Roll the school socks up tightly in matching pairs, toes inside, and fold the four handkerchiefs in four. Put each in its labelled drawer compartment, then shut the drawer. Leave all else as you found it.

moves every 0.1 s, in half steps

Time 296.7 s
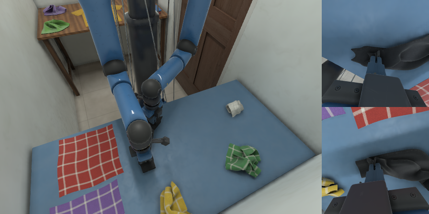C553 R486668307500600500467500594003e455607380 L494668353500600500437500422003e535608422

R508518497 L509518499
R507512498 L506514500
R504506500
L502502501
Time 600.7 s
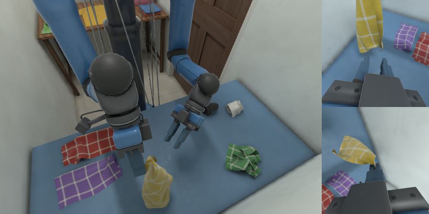C553 R490597274519584449518446418002e445603351 L510626304449560438429513570031e523613416

L462526493496496528500
L467522492495498526500
L475518493497498520500
L482512496497498514500
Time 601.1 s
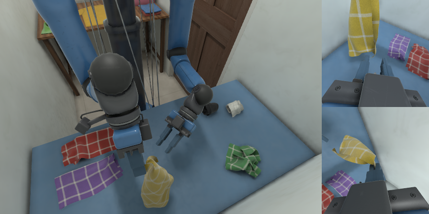C553 R490597274519584449518446418002e445603351 L504631303441548435427501568031e523613418

L491506497
L498502499499500502500
L500498500
hold
hold
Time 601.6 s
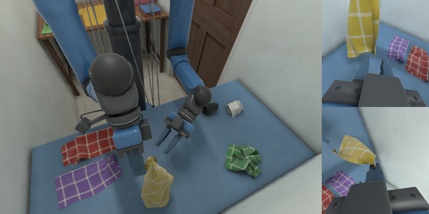C553 R490597274519584449518446418002e445603351 L503632303440547435427500568031e523613419

hold
L498498499
hold
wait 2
L497502497
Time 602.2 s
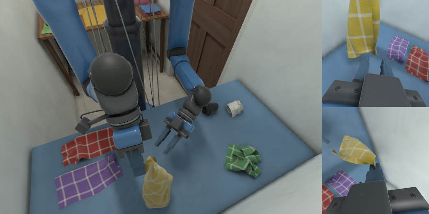C553 R490597274519584449518446418002e445603351 L503631302440547435427500568031e523613419

L492506493
L489512490
L486516485
L483516481
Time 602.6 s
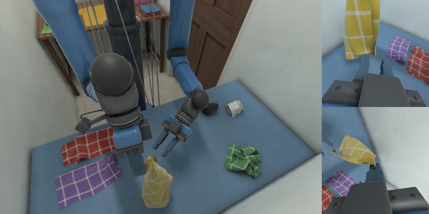C553 R490597274519584449518446418002e445603351 L500634300440547435427500568031e523613417

L481518481500500500496
L480518480
L480516480500500500491
L481516481
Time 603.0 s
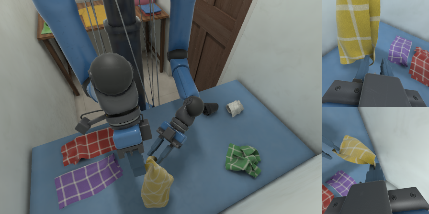C553 R490597274519584449518446418002e445603351 L496638295440547435427500568031e523612413

L485514484500500500489
L487510489
L491506490
hold
